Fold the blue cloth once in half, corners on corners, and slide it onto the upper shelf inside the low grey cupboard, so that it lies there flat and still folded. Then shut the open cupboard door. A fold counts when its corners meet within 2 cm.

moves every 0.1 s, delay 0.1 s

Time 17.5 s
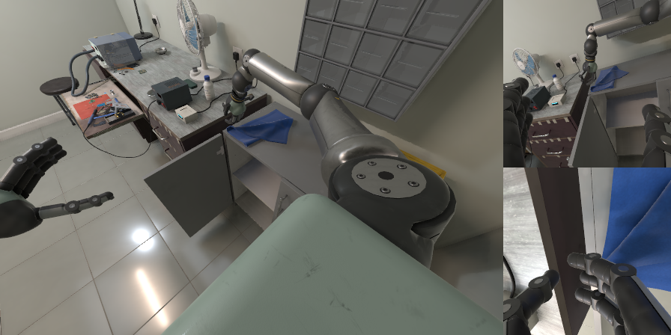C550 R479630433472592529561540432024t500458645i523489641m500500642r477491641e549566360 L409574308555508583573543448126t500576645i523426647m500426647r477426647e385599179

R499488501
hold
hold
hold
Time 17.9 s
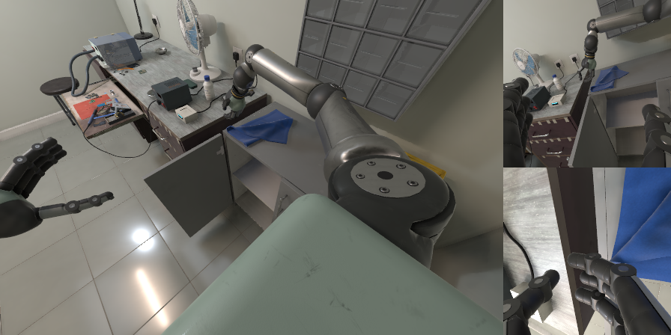C550 R478625434469589533559545433024t500458645i523489641m500500642r477491641e552566360 L409574308555509583573543448126t500576645i523426647m500426647r477426647e385599180

R514497494499505502500t500516500i500516505m500519505r500517505
R529496488497511503500t500515500i500536506r500530506
R540495485496514504500m500519504
R544494483495516505500m500513502
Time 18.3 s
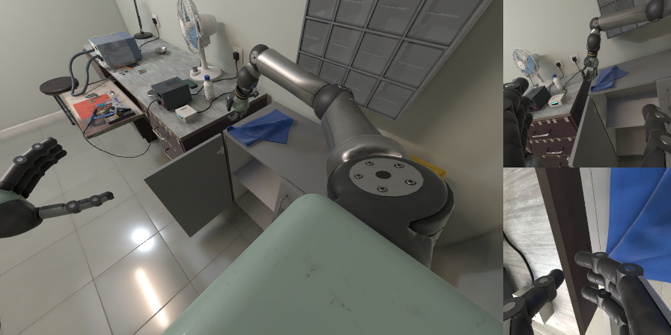C551 R484625432469589533552545428027t500467645i523503645m500512645r477505645e559566358 L409575308555508583573543448126t500576645i523426647m500426647r477426647e385599179

R544495483494516504500m500508500r500510500
R544497482493517503500m500505500r500506500
R541500483493516502500t500501500
R540502484492516501500
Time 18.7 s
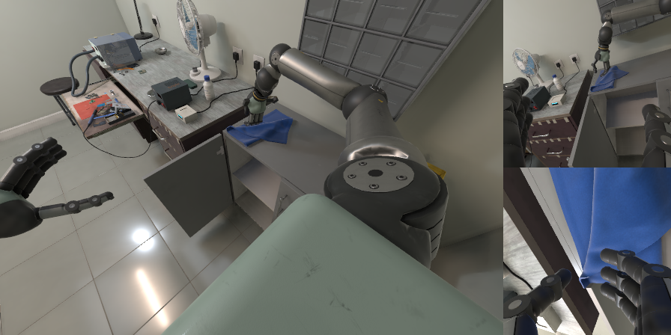C550 R505623424473590533527540413034t500472645i523524647m500524647r477524646e580562352 L409574308555508583573543448126t500576645i523426647m500426647r477426647e385599180

R539505484491516500500
R538507484491516499500
R535508485491515498500
R533509485491514497500
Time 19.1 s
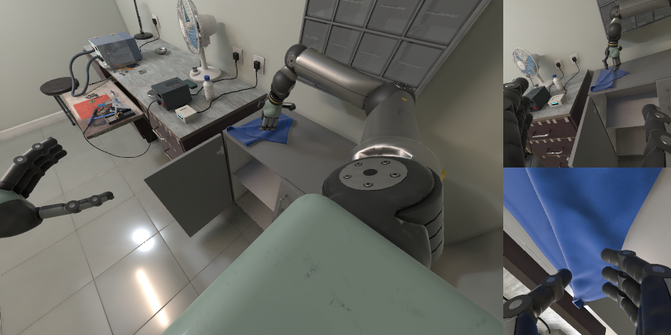C550 R519625418479594528507530405035t500473645i523525647m500525647r477525646e586559348 L409574308555509583573543448126t500576645i523426647m500426647r477426647e385599180

R531510486491514497500
R530509486492514496500
R526508488494512496500
R521506490495509497500
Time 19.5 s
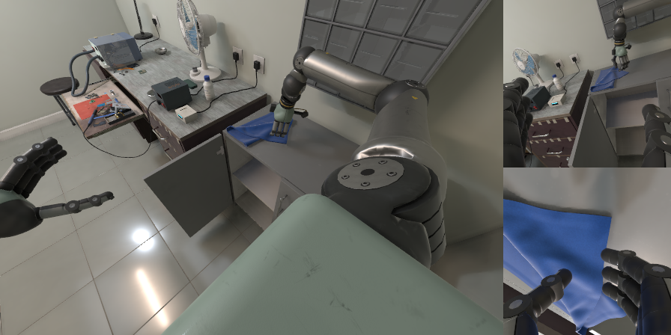C550 R533630412489597519488518402035t500473645i523525647m500525647r477525646e590557346 L409574308555509583573543448126t500576645i523426647m500426647r477426647e385599180

R512503494497505498500
hold
hold
hold
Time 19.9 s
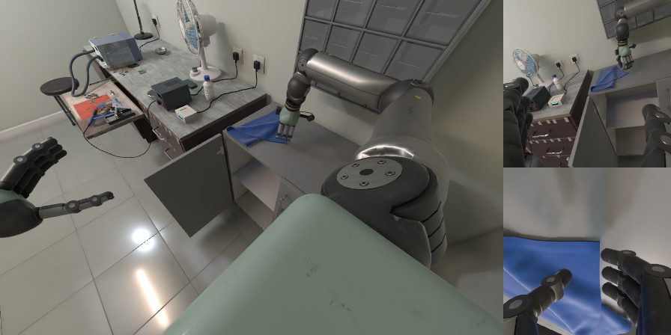C550 R539632410493599515479514403035t500473645i523525647m500525647r477525646e591557345 L409574308555509583573543448126t500576645i523426647m500426647r477426647e384599180

hold
hold
R500505498499501500500
R500511498498501499500
R500514498498501498500
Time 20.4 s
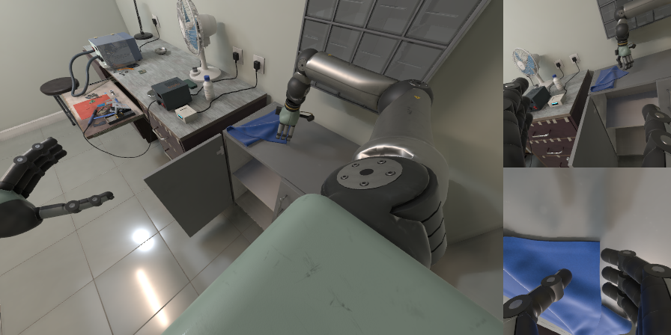C550 R539633410493599515479513403035t500473645i523525647m500525647r477525646e591557345 L409574308554509583573543448126t500576645i523426647m500426647r477426647e385599180

R501514498498502498500
R501512497498502498500
R500509497498501499500
R500505498499501499500
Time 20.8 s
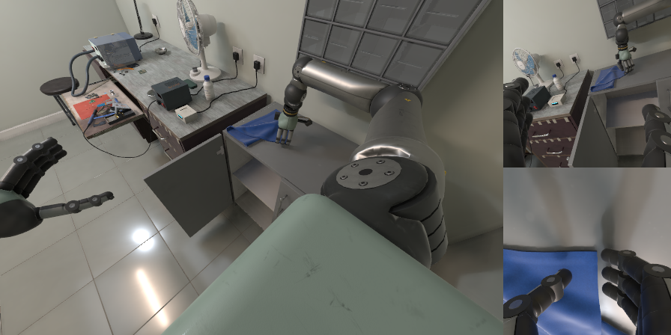C550 R539639409496599511477510403035t500473645i523525647m500525647r477525646e588560347 L409575308554509583573543448126t500576645i523426647m500426647r477426647e385599180

hold
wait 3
R500499499
R500500499
R500501499
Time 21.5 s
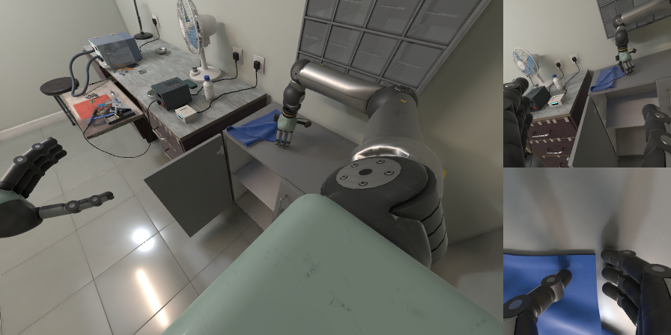C550 R539641409497599510476509403035t500473645i523525647m500525647r477525646e587561347 L409574308554509583573543448126t500576645i523426647m500426647r477426647e385599180

R500502499
R500503499
hold
Ri500501501
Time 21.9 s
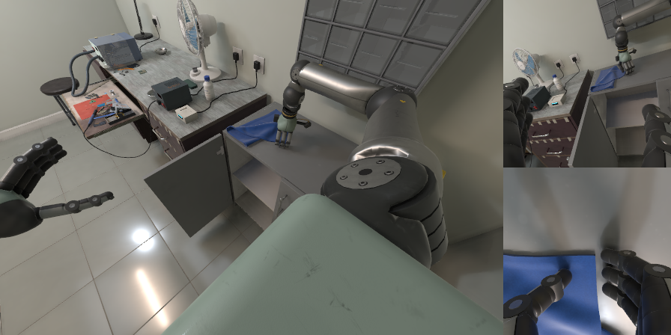C550 R539641409497599510476509403035t500473645i523524646m500525647r477525646e587562348 L409574308554508583573543448126t500576645i523426647m500426647r477426647e385599180

hold
Ri500502501
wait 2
Rt500504500i500498501m500496500r500497500
R501501501502500501500t500505500i500496501m500495500r500495500
R501501502t500505500m500495500
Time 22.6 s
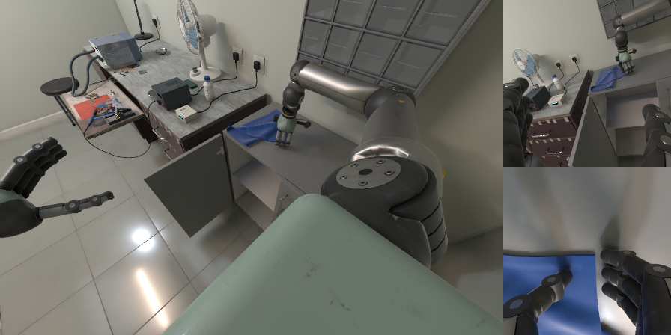C550 R539641409498599510476509403031t500474645i523524646m500523647r477523646e587562348 L409575308555508583573543448126t500576645i523426647m500426647r477426647e385599180

R502502503502500500500t500505500i500496500m500495500r500495500
R501502503503500500500t500505500i500495500m500495500r500495500
R501502503503500500500t500505500m500495500r500495500
R501502502504500500500t500505500i500496501m500495500r500495500
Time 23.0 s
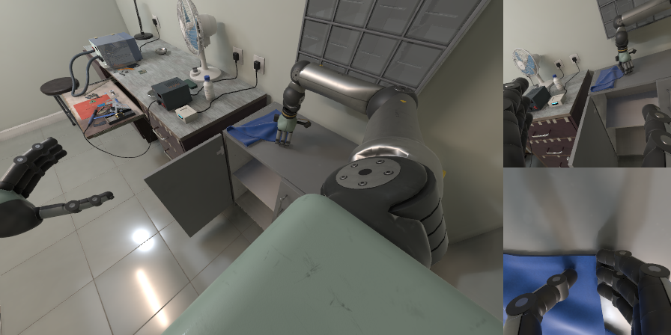C550 R540641411498599513476512404020t500480645i523519646m500517647r477518646e587561348 L409575308555508583573543448126t500576645i523426647m500426647r477426647e385599180

R501502502504500499500t500505500i500497501m500495500r500495500
R501502502504500499500t500505500i500497501m500495500r500495500
R501502502505500499500t500505500i500497501m500495500r500495500
R502502501505500500500t500505500i500497501m500495500r500495500
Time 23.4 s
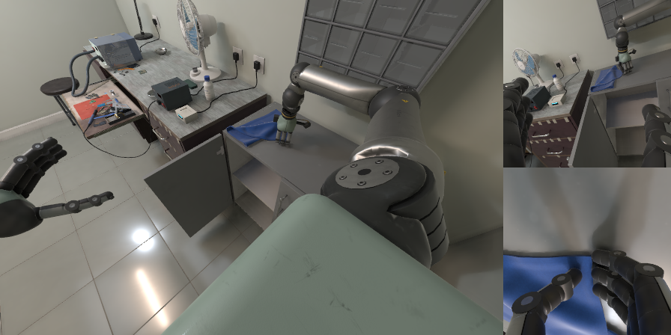C550 R540642412500598519476518405007t500486645i523513646m500511647r477511647e589561347 L409574308555508583573543448126t500576645i523426647m500426647r477426647e385599180

R502502501503500500500t500505500i500497501m500495500r500495500
R501502500t500505500i500497501m500495500r500495500
Rt500505500i500497501m500495500r500495500
Rt500505500i500497501m500494500r500495500
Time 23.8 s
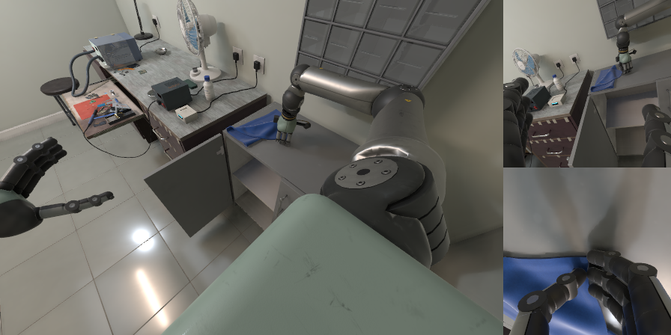C550 R540642413500598521476521405000t500491645i523508646m500506647r477506647e590560346 L409574308555508583573543448126t500576645i523426647m500426647r477426647e385599180

Rt500506500i500497501m500494500r500494500
Rt500506500i500496501
Rt500506499i500496501
Ri500495500
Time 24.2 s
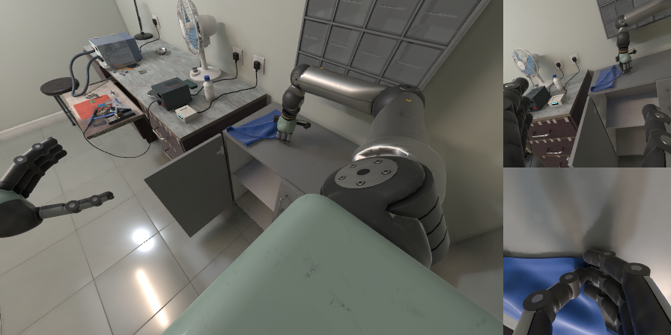C550 R540642413500598522476521405000t500492647i523505647m500505648r477501647e590560346 L409574308555508583573543448126t500576645i523426647m500426647r477426647e385599180

Rt500514493i500495497m500491496r500495497
Rt500522488i500492495m500486494r500491495
Rt500528483i500490494m500482492r500488494
hold
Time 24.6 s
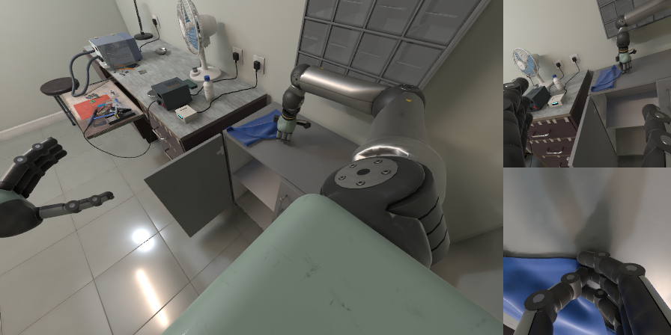C550 R540641413500598522476521405000t500495646i523497644m500506648r477495644e590560346 L409575308554508583573543448126t500576645i523426647m500426647r477426647e385599180

Rm500481491
Rr500499499
Rm500482492
R500502498499500500500t500519488i500504501m500484492r500505501
R500500498497500501500t500501496i500517505m500500498r500518505
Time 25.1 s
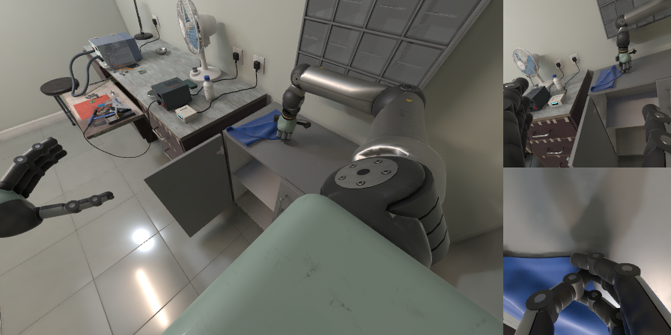C550 R540641413500598522476521405000t500497645i523492641m500507649r477488640e590560346 L409574308555508583573543448126t500576645i523426647m500426647r477426647e385599180

R500497500496499501500t500487499i500527506m500512498r500532506
R501494502495499500500t500481500i500528504r500525504
R501494503494500500500t500479502m500514499r500516502e485499510
R500496504493500500500r500512501e482492512
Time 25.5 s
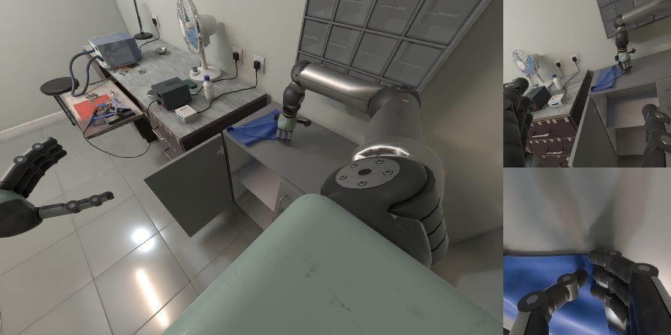C550 R540640413499599517477516404009t500489644i523514646m500516647r477513646e587561347 L409574308555509583573543448126t500576645i523426647m500426647r477426647e385599180

R500496505493500499500e480489512
R501496505493500499500i500502500e479487512
R502495504495500499500r500502500e484487508
hold
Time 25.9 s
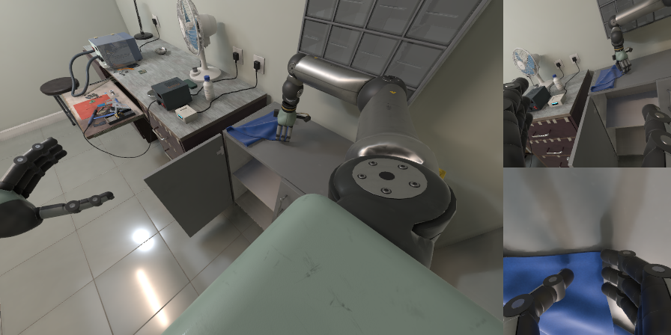C551 R541639416499600505477504403033t500475645i523525646m500525647r477525647e579555353 L409575308554509583573543448126t500576645i523426647m500426647r477426647e385599180

hold
hold
hold
R500499499
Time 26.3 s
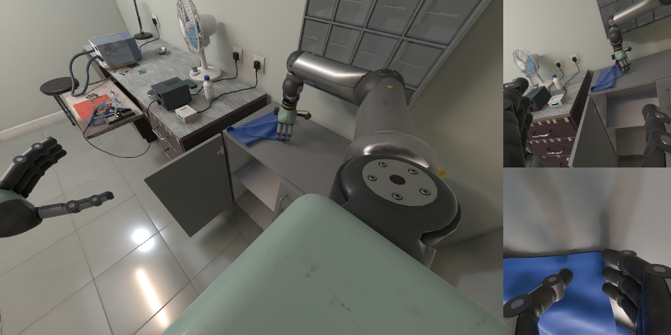C550 R541639416500600504477504403033t500474645i523525646m500525647r477525647e578555353 L409574308554509583573543448126t500576645i523426647m500426647r477426647e384599180

hold
hold
R499501496500499500500
R498503493500498500500
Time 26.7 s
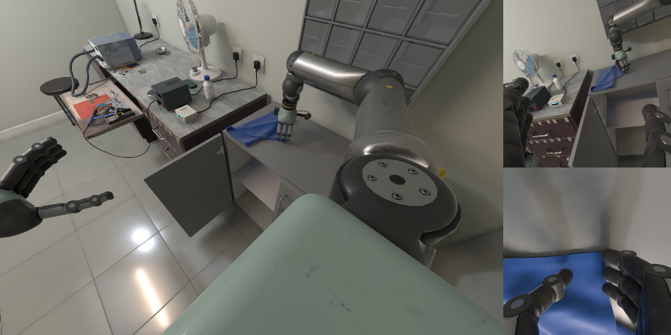C550 R541639416500600504477504403033t500474645i523525646m500525647r477525647e578555353 L409574308554509583573543448126t500576645i523426647m500426647r477426647e385599180

R498504492500498500500
R498503493501498500500
R498501495
R499500497
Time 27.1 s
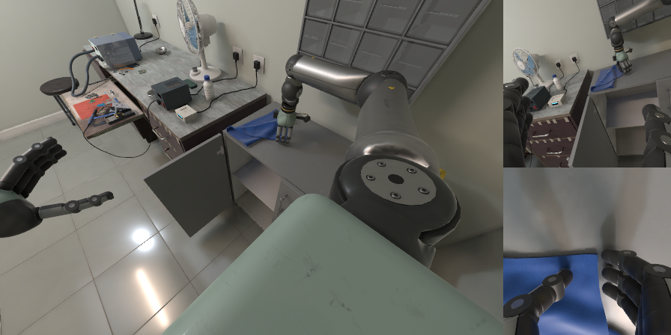C550 R540641413500600504480504402033t500474645i523525646m500525647r477525647e580555352 L409574308555509583573543448126t500576645i523426647m500426647r477426647e385599180

hold
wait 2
R500500499
R500501499
R500501498
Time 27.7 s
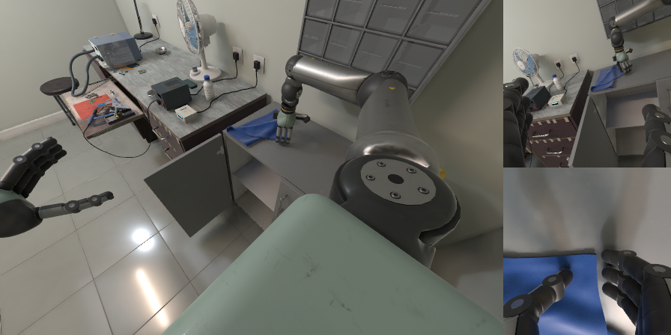C550 R540641413500600504480504402033t500474645i523525646m500525647r477525647e580555352 L409574308554509583573543448126t500576645i523426647m500426647r477426647e385599180

R500502498
R500502499t500499499
R500502499
hold
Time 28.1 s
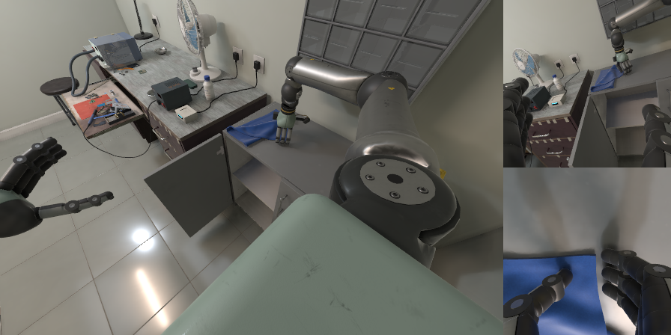C550 R540642413500600505480504402034t500474645i523525646m500525646r477525647e580555352 L409574308555508583573543448126t500576645i523426647m500426647r477426647e385599180

hold
Rr500501500
R500502499500500500500
Ri500501501
Rt500500501
Ri500500501m500499501r500499501
R501502501t500504500i500496500m500496500r500496500
R501502502499500500500t500505500r500495500
R501502503t500505500i500495500m500495500r500495500
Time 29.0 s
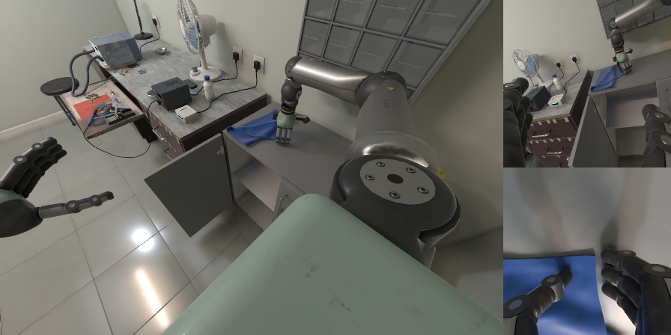C550 R540642414500600504480504402031t500475645i523523646m500523647r477523647e579556353 L409574308554508583573543448126t500576645i523426647m500426647r477426647e385599180

R501501503t500505500i500495500m500495500r500495500
R501502502501500500500t500504500i500496500m500495500r500495500
R501502501t500504500i500495500m500495500r500495500
R501502501501500500500t500503501i500495500m500495500r500495500
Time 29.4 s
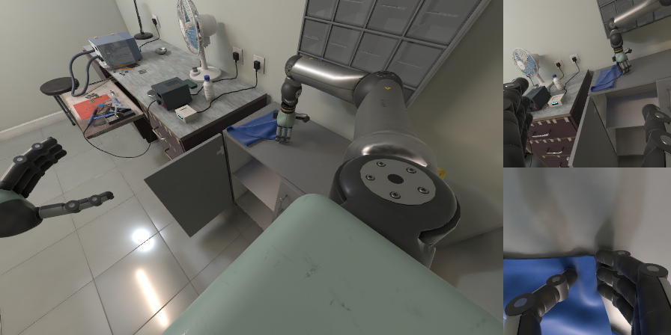C550 R540642415500600504479504402020t500480644i523518646m500518646r477518647e578556353 L409574308555508583573543448126t500576645i523426647m500426647r477426647e385599180

R501502502501500500500t500504500m500495500r500495500
R501502502502500500500i500495500m500495500r500495500
R501502502t500504500i500496500m500495500r500495500
R501502502502499500500i500496500m500495500r500495500
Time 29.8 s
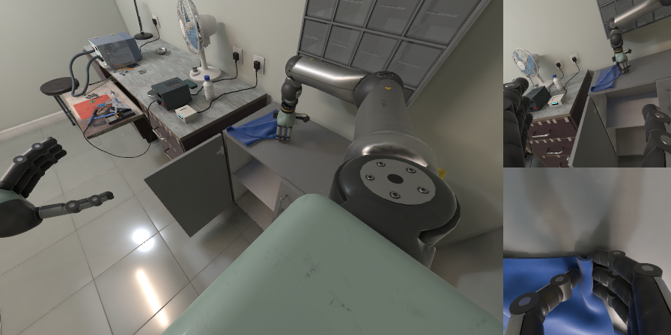C550 R540642416500600506479506402011t500484644i523513646m500513646r477512647e579556353 L409574308555508583573543448126t500576645i523426647m500426647r477426647e385599180

R501502502t500503501i500496500m500495500r500495500
R501502501501500500500t500503501i500496500m500495500r500495500
R501502500t500504500i500496500m500494500r500495500
Rt500505500i500496500r500494500
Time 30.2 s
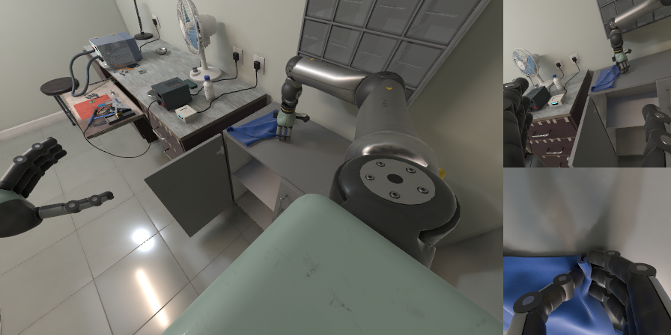C550 R540642417500600508480508402006t500487645i523509646m500510647r477507647e579556353 L409574308555508583573543448126t500576645i523426647m500426647r477426647e385599180

Rt500501500i500495500m500493499r500495500
Ri500495500m500497498
Ri500495500m500497498
Rt500508497i500498499m500494498r500496498
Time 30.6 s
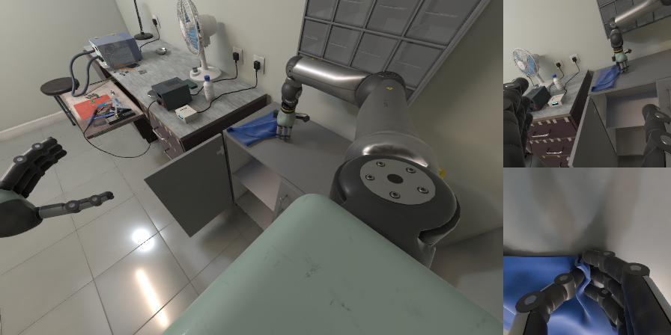C550 R540642417500600508480508402005t500487646i523504647m500510648r477502647e579556353 L409574308555508583573543448126t500576645i523426647m500426647r477426647e385599180

Rt500516493i500495497m500488496r500492496
Rt500523488i500491495m500484494r500488494
Rt500523487i500491495m500483493r500489494
Ri500494496
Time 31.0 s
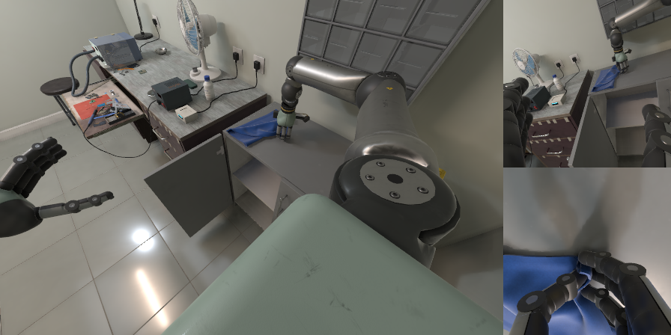C550 R540642417500600508480508402002t500491644i523498644m500510647r477497645e579556353 L409574308555508583573543448126t500576645i523426647m500426647r477426647e385599180

Ri500497498
Rt500521488
hold
R501502500
R499495502505499500500
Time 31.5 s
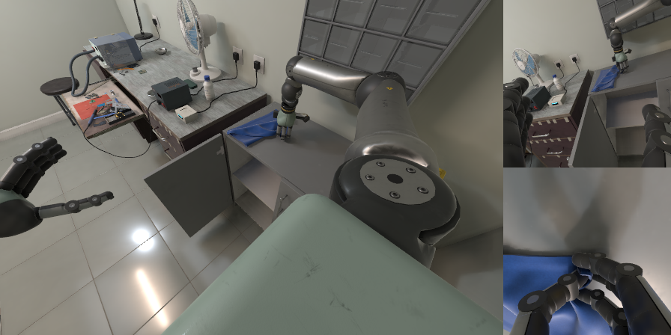C550 R540642417500600508480508402001t500492644i523493641m500511647r477491642e579556353 L409574308555508583573543448126t500576645i523426647m500426647r477426647e385599180

R495487506510498501500
R492478510514498503500
R490473513517497503500r500498499
R488473519518496501500
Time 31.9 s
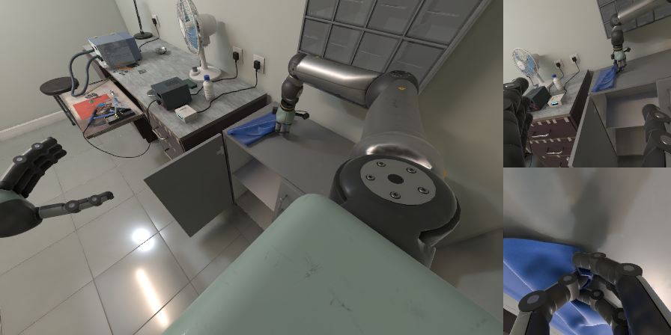C551 R538636421498597523482522404001t500492644i523493641m500511647r477491642e584554350 L409574308555509583573543448126t500576645i523426647m500426647r477426647e385599180

R486476526518497498500
R487482532517497496500
R489488536517497496500
R496496537515497495500
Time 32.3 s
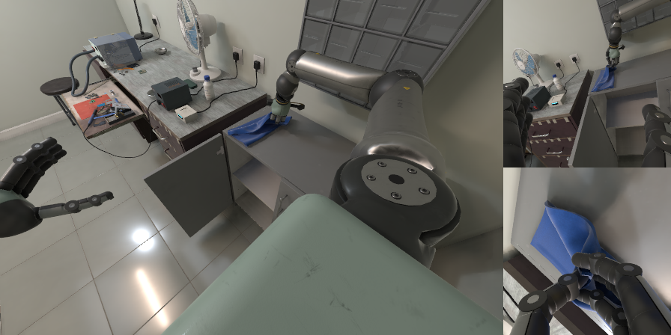C550 R533627434499588547488546412001t500492644i523493641m500511647r477491642e586553349 L409574308554509583573543448126t500576645i523426647m500426647r477426647e385599180

R502504537513498494500
R507511533511498494500
R509516530510499494500
R511516523509499494500
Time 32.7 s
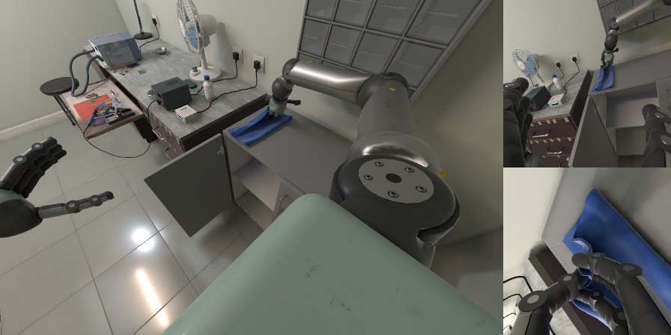C550 R535630452505578563496563422001t500492644i523493641m500511647r477490642e580557352 L409574308554509583573543448126t500576645i523426647m500426647r477426647e385599180

R510515517508499495500
R508509509505500497500
hold
R500499499
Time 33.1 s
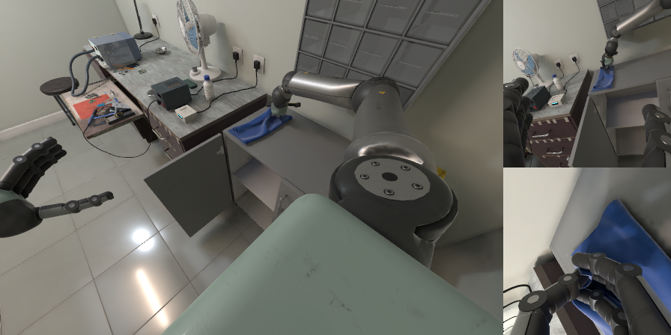C551 R538635457509573568500568427001t500492644i523493641m500511647r477490642e578559353 L409574308554509583573543448126t500576645i523426647m500426647r477426647e385599180

hold
hold
R503491492502500497500
R507482485504501495500
R511476480505502494500
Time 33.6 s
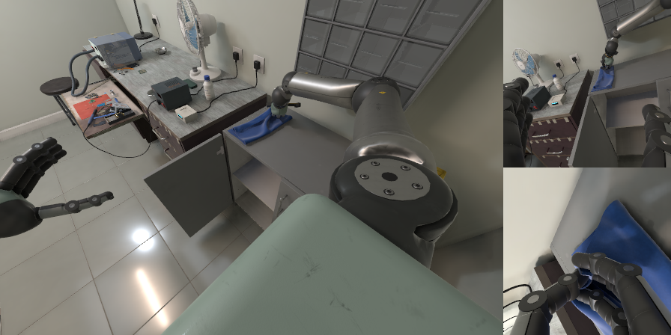C551 R538634456510572569501569427001t500492644i523493641m500511647r477490642e579558352 L409574308554509583573543448126t500576645i523426647m500426647r477426647e385599179

R514476477505502493500
R517480476505502493500
R519485475504502494500
R518489476503502495500
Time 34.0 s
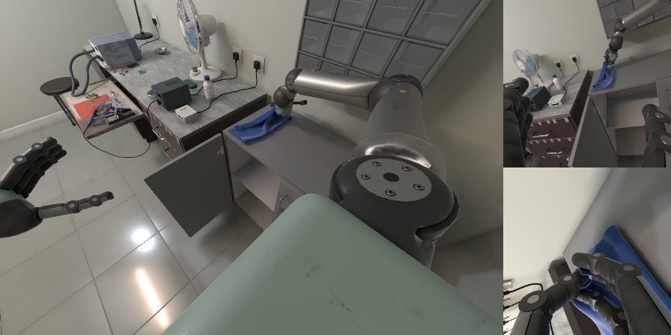C550 R544624447519566573506574433001t500492644i523493641m500511647r477490642e588555348 L409574308555508583573543448126t500576645i523426647m500426647r477426647e385599180

R515491480502502497500
R510495488502501498500
hold
R500499499
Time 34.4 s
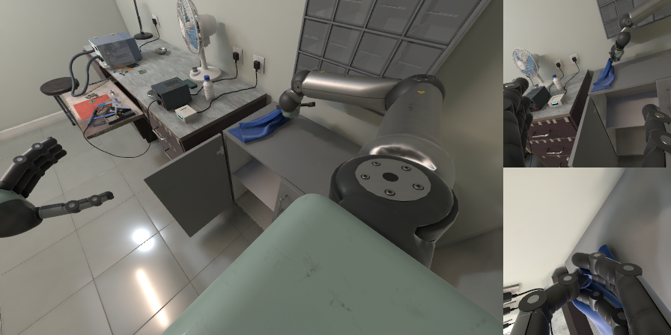C550 R550621439523562575509576435001t500492644i523493641m500511647r477490641e594553344 L409574308555508583573543448126t500576645i523426647m500426647r477426647e384599180

hold
hold
hold
hold
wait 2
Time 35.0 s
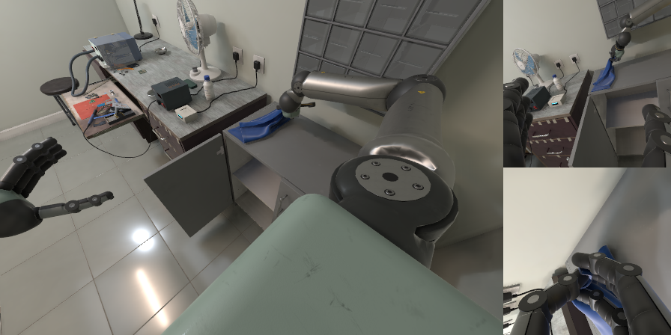C550 R550621439524562575509576435001t500492644i523493641m500511647r477490641e594553343 L409574308555509583573543448126t500576645i523426647m500426647r477426647e385599180

Ri500502500r500501499
Ri500509503r500506501
Ri500509503r500507501
Ri500510503r500508502
Ri500510503r500509503
Ri500510503r500510503
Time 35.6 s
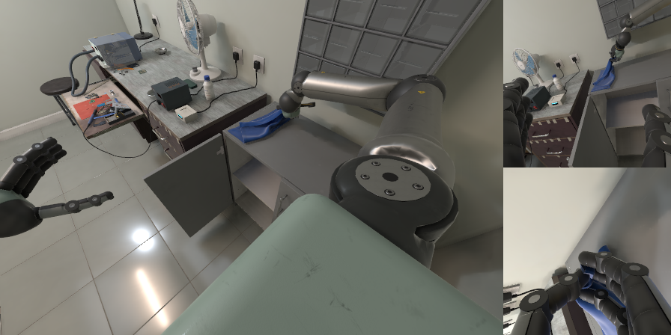C550 R550621439524562575509576435001t500494643i523501644m500512648r477496642e594553343 L409574308555509583573543448126t500576645i523426647m500426647r477426647e385599180

Ri500509502r500510503
Rr500510503
Rr500508502
hold
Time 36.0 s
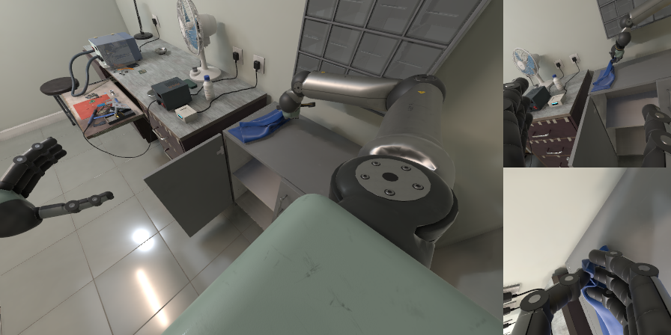C550 R550621439524562575509576435001t500494643i523512646m500513648r477507645e594553343 L409574308555509583573543448126t500576645i523426647m500426647r477426647e385599180

Rr500504501
hold
hold
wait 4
R502495497504500501500
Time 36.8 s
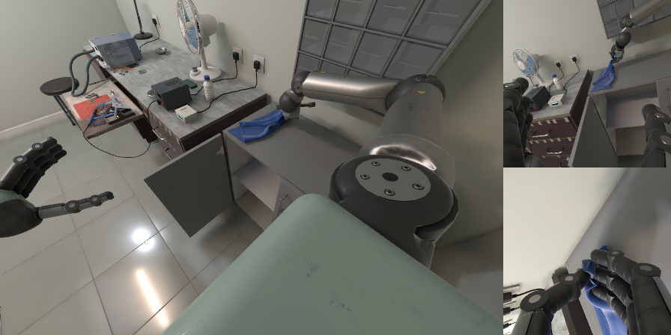C550 R550621439524562575509576435001t500495643i523513646m500513648r477512647e594553343 L409574308555509583573543448126t500576645i523426647m500426647r477426647e385599180

R504491497509500502500
R506488496512500502500
R507487495514499502500
R511488494514499502500
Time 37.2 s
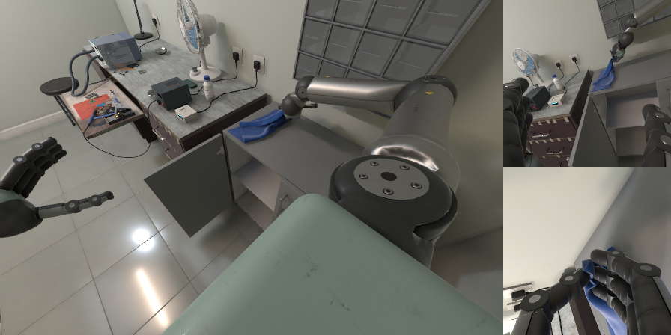C550 R552618439523554581507582444001t500495643i523513646m500513648r477513647e598552340 L409574308555509583573543448126t500576645i523426647m500426647r477426647e385599180

R514490491513499502500
R515494489509498501500
R514498489506498500500
R509499493e508499491
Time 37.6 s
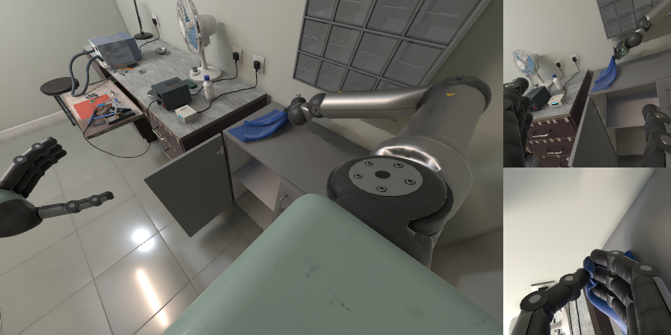C550 R557614436520539590506591459001t500495643i523513646m500513648r477513647e605549333 L409574308555509583573543448126t500576645i523426647m500426647r477426647e384599180

hold
hold
hold
R500498499
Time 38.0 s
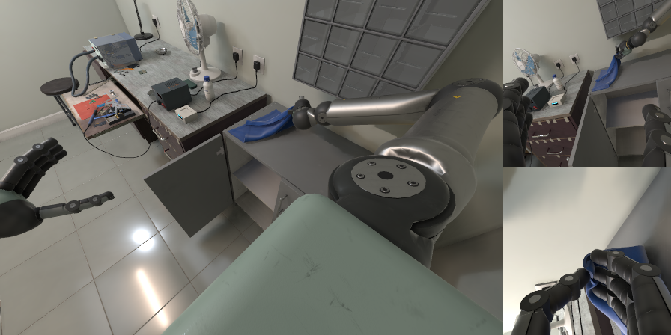C550 R559615435519537591507592461001t500495643i523513646m500513648r477513647e608549330 L409575308555509583573543448126t500576645i523426647m500426647r477426647e385599180

hold
hold
hold
R495504509497498498500
R490509519493496496500
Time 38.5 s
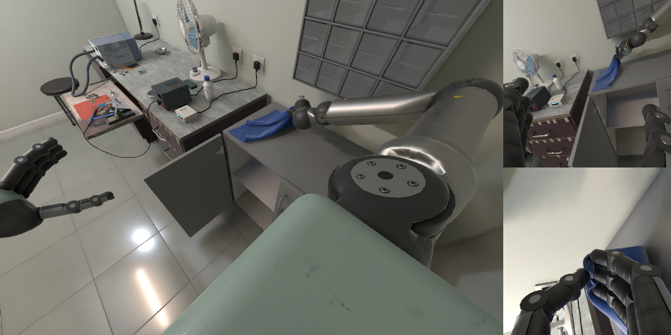C550 R559615435519537591507592461001t500495643i523513646m500513648r477513647e608549330 L409575308555509583573543448126t500576645i523426647m500426647r477426647e384599180

R486513526491496495500
R485515527491496495500
R484518527491495495500
R485520525492496496500
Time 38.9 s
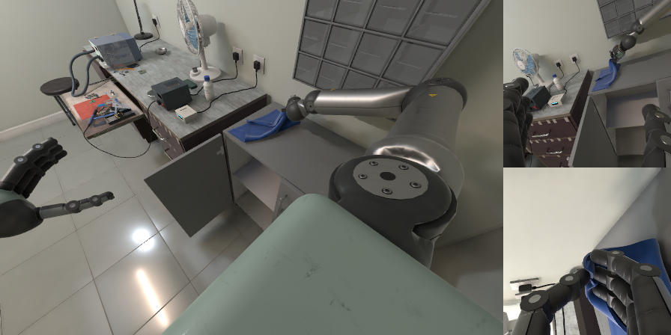C550 R553623448516549586518584449001t500495643i523513646m500513648r477513647e598554340 L409575308554509583573543448126t500576645i523426647m500426647r477426647e385599180

R485520524493496496500
R486519522494496496500
R488517519495496497500
R490513515497497498500
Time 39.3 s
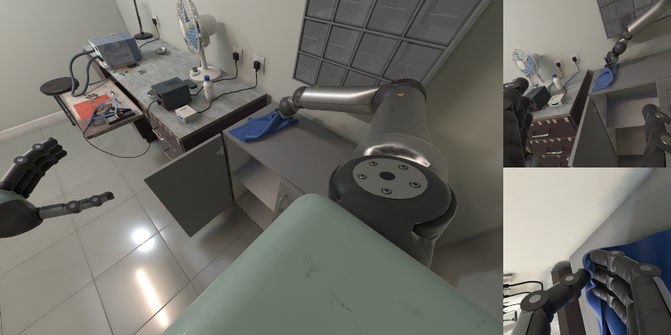C550 R547631457514555582524578443001t500495643i523513646m500513648r477513647e589557347 L409575308554509583573543448126t500576645i523426647m500426647r477426647e385599180

R495506507499499499500
hold
hold
hold
